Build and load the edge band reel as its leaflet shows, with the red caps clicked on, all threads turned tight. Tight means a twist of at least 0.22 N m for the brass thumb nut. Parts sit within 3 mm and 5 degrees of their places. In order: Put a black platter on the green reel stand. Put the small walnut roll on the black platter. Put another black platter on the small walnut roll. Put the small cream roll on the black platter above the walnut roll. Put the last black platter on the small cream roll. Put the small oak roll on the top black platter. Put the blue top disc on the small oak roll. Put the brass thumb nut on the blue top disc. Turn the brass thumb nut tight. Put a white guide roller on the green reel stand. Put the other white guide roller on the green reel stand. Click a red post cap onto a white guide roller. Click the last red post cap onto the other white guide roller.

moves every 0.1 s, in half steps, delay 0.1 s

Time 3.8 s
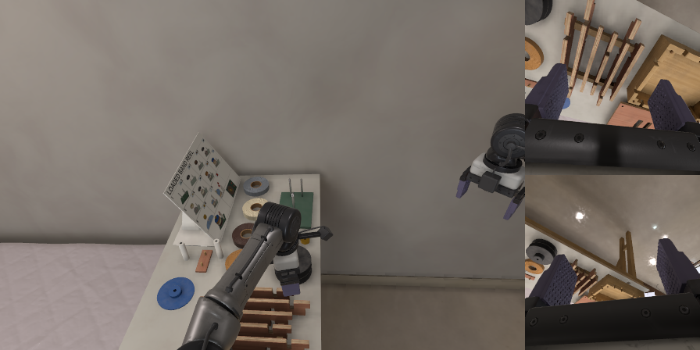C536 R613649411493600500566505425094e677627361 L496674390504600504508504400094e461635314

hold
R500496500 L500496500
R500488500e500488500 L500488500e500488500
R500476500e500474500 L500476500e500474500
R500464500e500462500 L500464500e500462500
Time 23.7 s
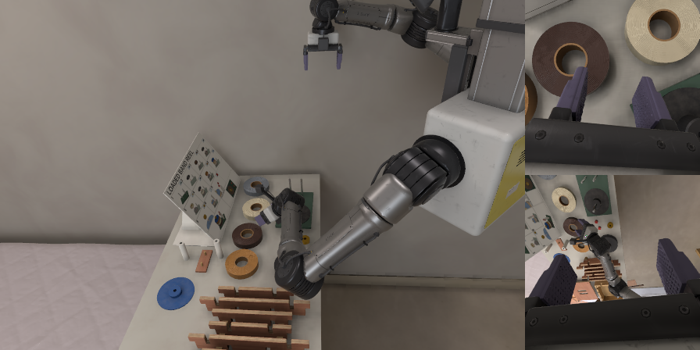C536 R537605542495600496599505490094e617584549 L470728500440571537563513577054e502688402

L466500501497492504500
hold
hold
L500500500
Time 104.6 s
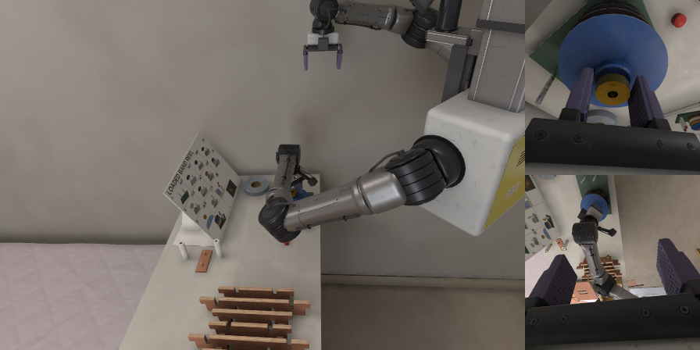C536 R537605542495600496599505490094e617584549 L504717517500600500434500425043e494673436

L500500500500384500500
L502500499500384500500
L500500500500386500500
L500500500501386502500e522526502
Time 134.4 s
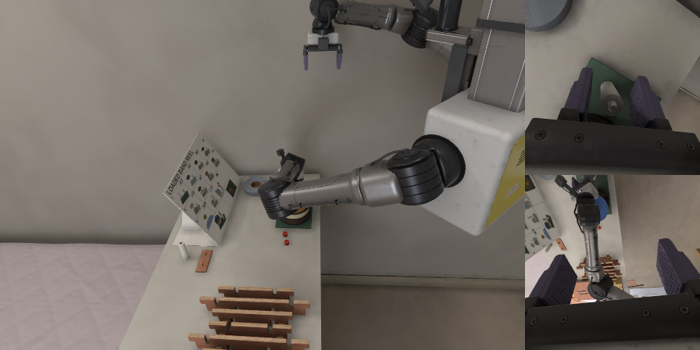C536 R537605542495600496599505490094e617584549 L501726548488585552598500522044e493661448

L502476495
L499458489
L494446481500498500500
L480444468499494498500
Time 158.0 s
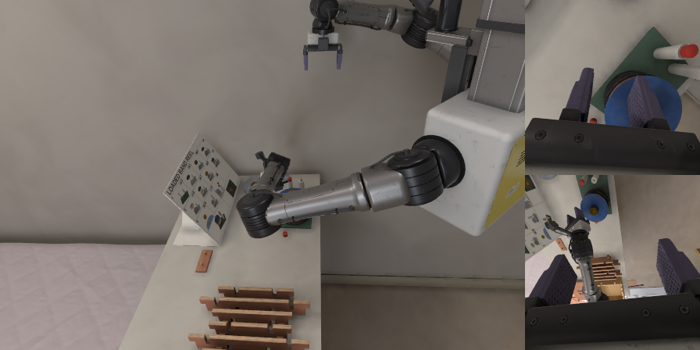C536 R537605542495600496599505490094e617584549 L481711517481587545592500539042e480650415

L462510416
L487522429
L521538444
L552554457
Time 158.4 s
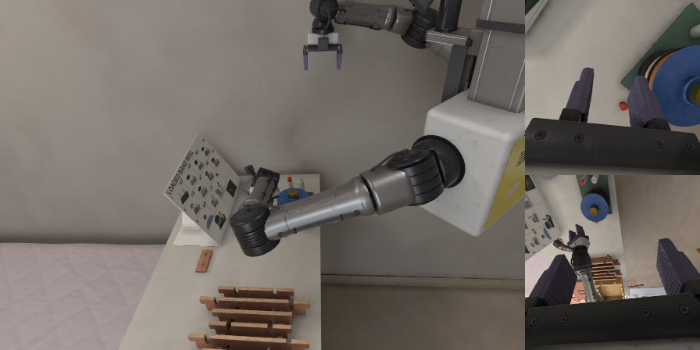C536 R537605542495600496599505490094e617584549 L475713502481587545592500539042e479648403

L568562466
L569562472
L559550478
L542536485
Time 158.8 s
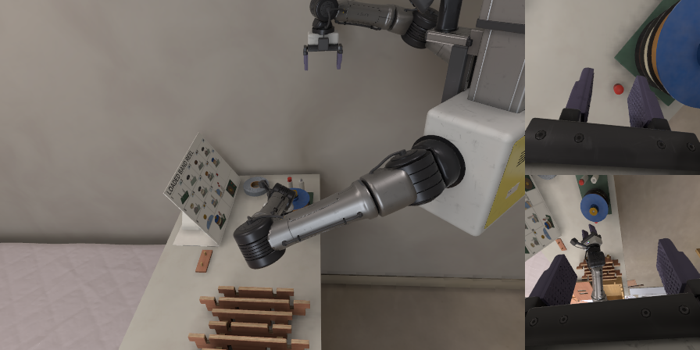C536 R537605542495600496599505490094e617584549 L489726493481587545592500539042e482655399

L525520491
hold
hold
hold
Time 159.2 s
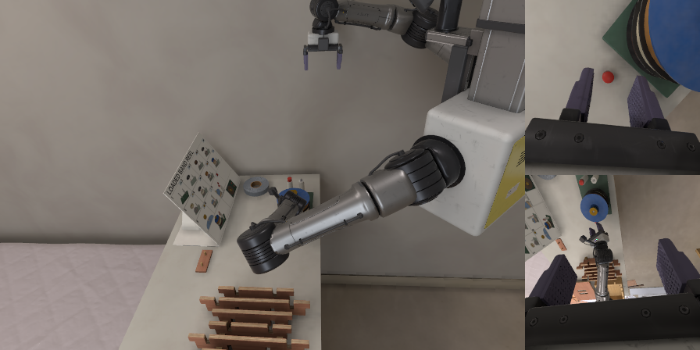C536 R537605542495600496599505490094e617584549 L493730492481587545592500539042e482657399

hold
L497512504
L494526510
L493542516
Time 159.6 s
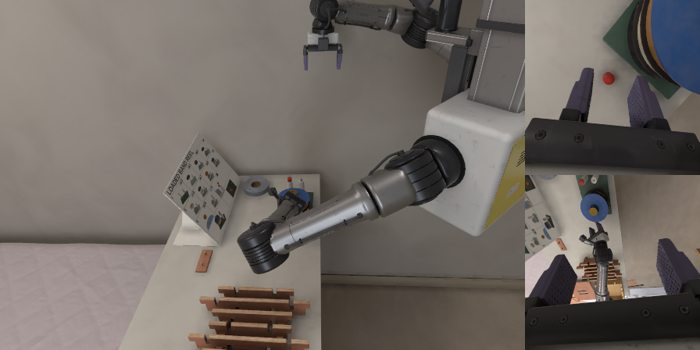C536 R537605542495600496599505490094e617584549 L493732493481587545592500539042e483658400

L490548515
L494544510
L497532504
L499520503
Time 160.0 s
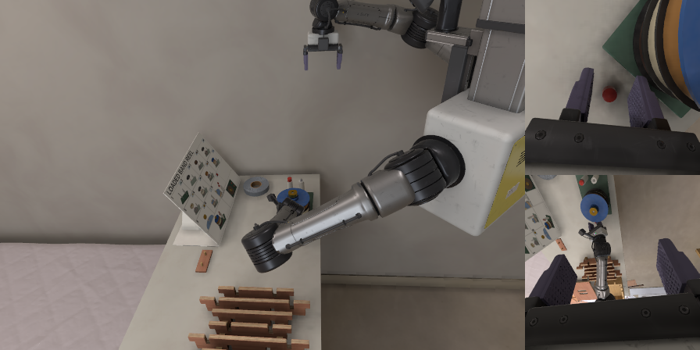C536 R537605542495600496599505490094e617584549 L492741495481587545592500539042e484662403

L498512501
L500506500
hold
hold
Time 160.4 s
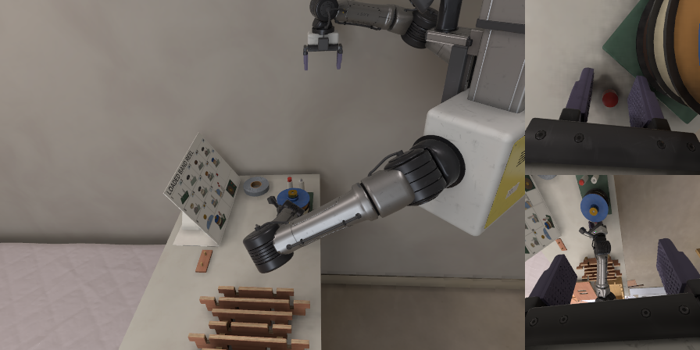C536 R537605542495600496599505490094e617584549 L491743495481587545592500539042e485664404

L500500500
L500500500500500500464
hold
hold
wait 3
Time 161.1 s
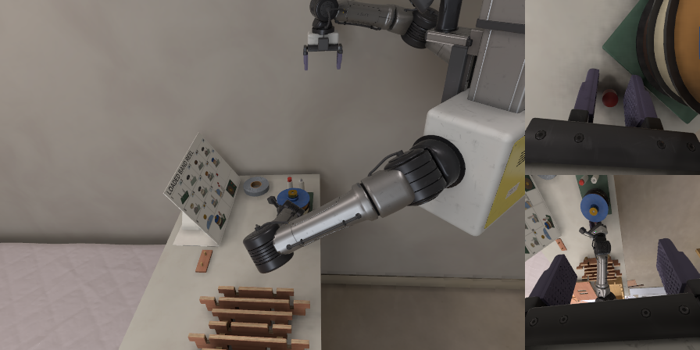C536 R537605542495600496599505490094e617584549 L491743495481587545592500539023e485664404

hold
hold
hold
L498492501
L495482503
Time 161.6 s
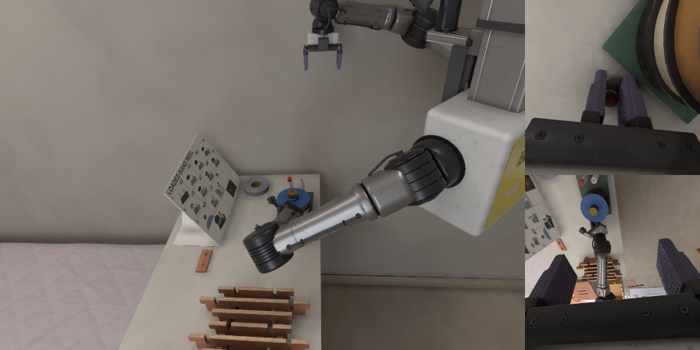C536 R537605542495600496599505490094e617584549 L491743495481587545592500539017e485664404

L485464511500502500500
L472446520500504500500
L456432532500504500500
L444426539500506500500
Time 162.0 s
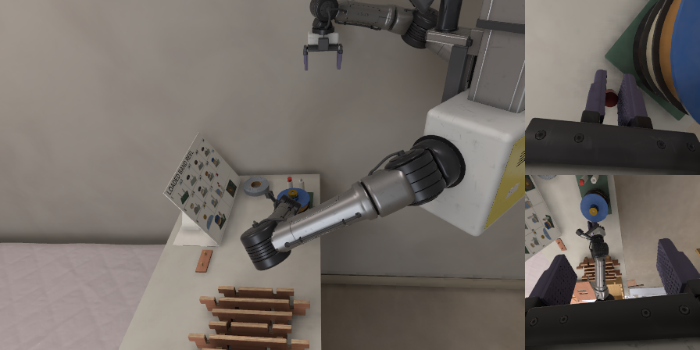C536 R537605542495600496599505490094e617584549 L487734498482587545593500537017e482658405

L442424544500506500500
L449426547500506500500
L472440552500506500500
L501456559500506500500
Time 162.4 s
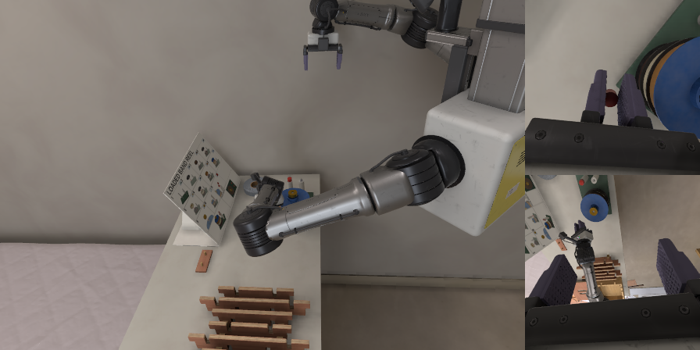C536 R537605542495600496599505490094e617584549 L476718508484587546594500533017e479650411

L536476567500506500500
L563490575500506500500
L576498577500506500500
L578500578500506500500e520512580
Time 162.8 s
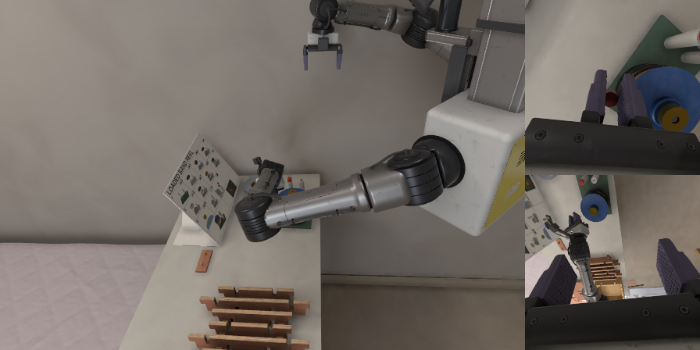C536 R537605542495600496599505490094e617584549 L485714522486588546596500529017e481653425

L580500577500506500500
L581500574500506500500
L581500567500506500500
L574500557501504502500
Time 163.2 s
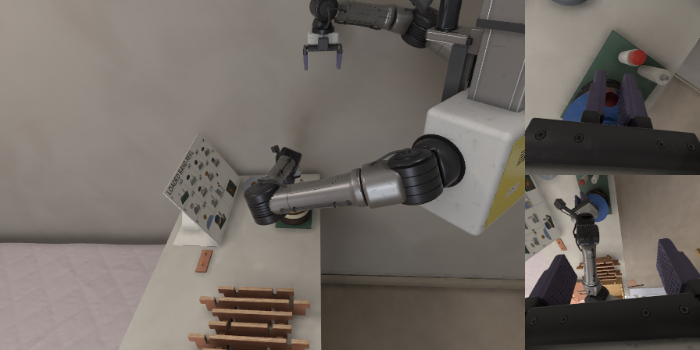C536 R537605542495600496599505490094e617584549 L502714538489588547597500524017e487655442

L556500542501504502500
L538500527
L517498513
hold
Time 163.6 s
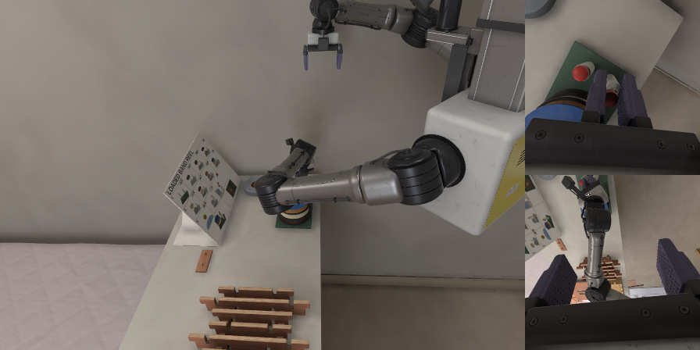C536 R537605542495600496599505490094e617584549 L513714546489587547598501522017e491657449

L500500500
hold
hold
hold
L499504498
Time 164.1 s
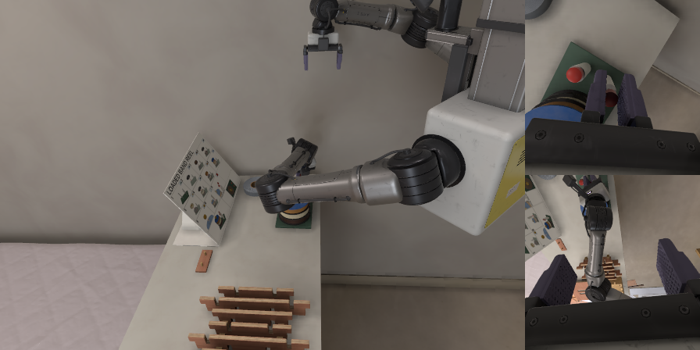C536 R537605542495600496599505490094e617584549 L513714547489587547598500522017e491657449

L497508499499500498500
L497512499
L500510500
L502508499
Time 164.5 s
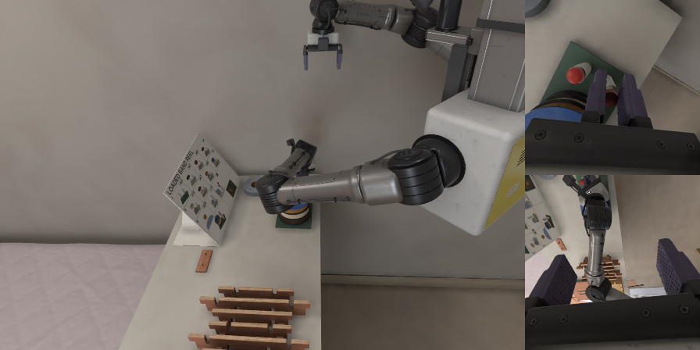C536 R537605542495600496599505490094e617584549 L513716547489588547598500522017e492658449

L500506500
hold
L500502500
hold
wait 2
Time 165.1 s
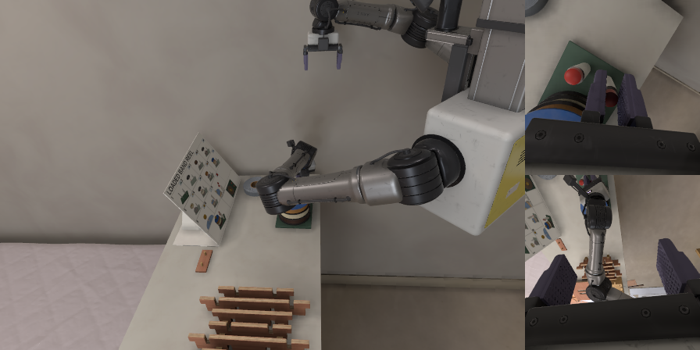C536 R537605542495600496599505490094e617584549 L513717547490588547598500522017e492658449

L500506500
L500512500
L499514498
L499510498
L499512498
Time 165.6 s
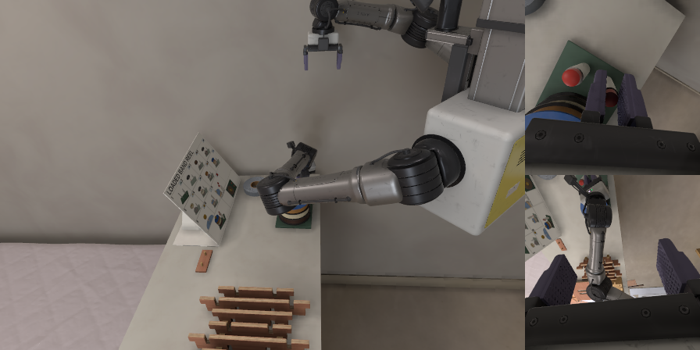C536 R537605542495600496599505490094e617584549 L513718547490588547598500522017e492659449

L499514498
hold
hold
L499506498
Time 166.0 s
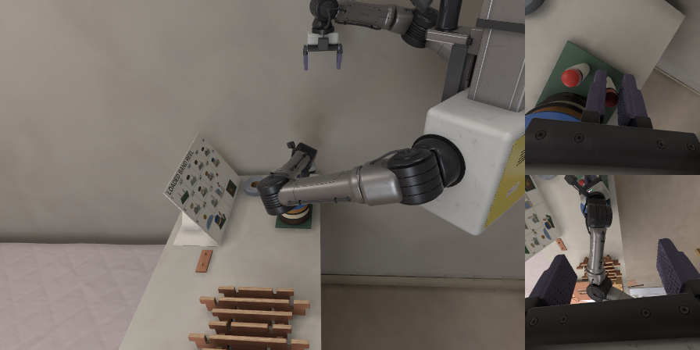C536 R537605542495600496599505490094e617584549 L513718547490588547598500522017e493659449

L499502498
L499498498
L499494498
hold
hold
L499494498500500500522
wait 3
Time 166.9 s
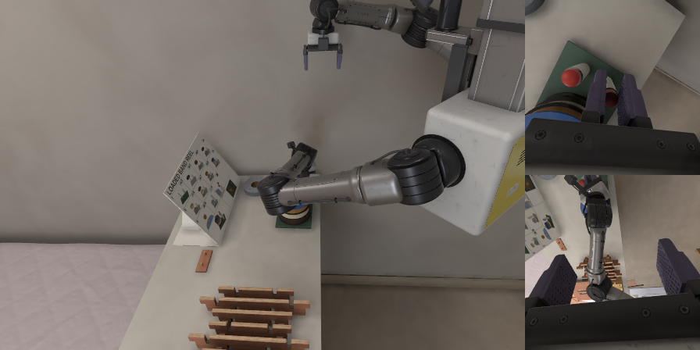C536 R537605542495600496599505490094e617584549 L513718547490588547597500522021e492659449

hold
hold
hold
hold
L499492498
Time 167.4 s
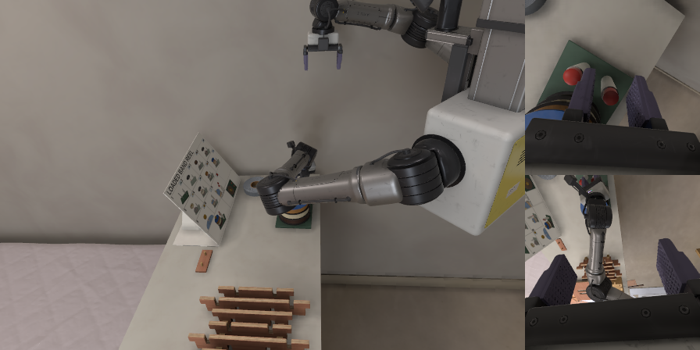C536 R537605542495600496599505490094e617584549 L513718546489588547598500522039e492659449

L502482495
L504462486
L506442474
L506428462
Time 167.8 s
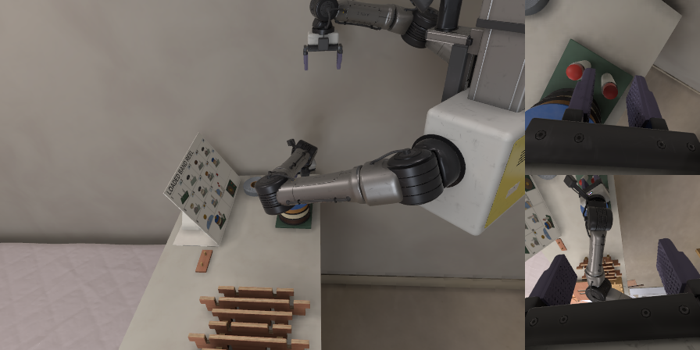C536 R537605542495600496599505490094e617584549 L513712544489588547597500522039e489655447

L509422451
L510430453
L509446463
L506468478
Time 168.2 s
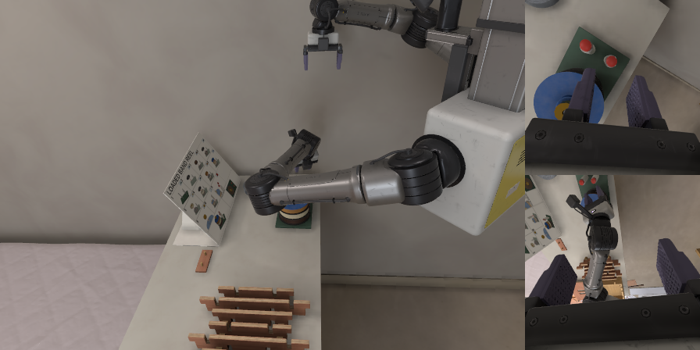C536 R537605542495600496599505490094e617584549 L515698536489587547597500522039e485650441

hold
hold
hold
L500500500
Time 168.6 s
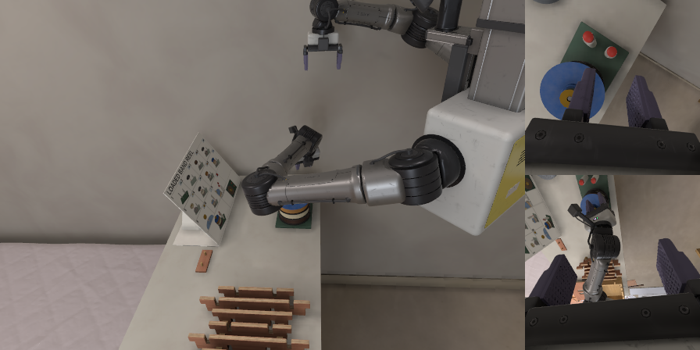C536 R537605542495600496599505490094e617584549 L516694533489588547598500522039e484648439

hold
hold
hold
hold
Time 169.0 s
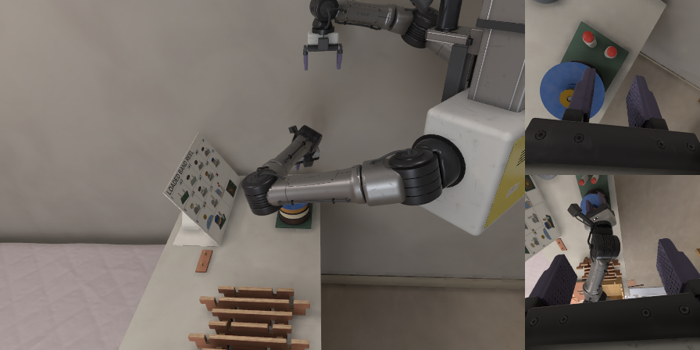C536 R537605542495600496599505490094e617584549 L516694533489588547598500522039e484648439

hold
hold
hold
hold
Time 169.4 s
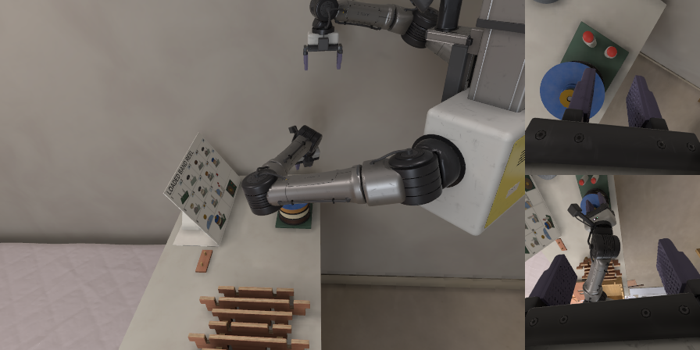C536 R537605542495600496599505490094e617584549 L516694533489588547598500522039e484648439

done
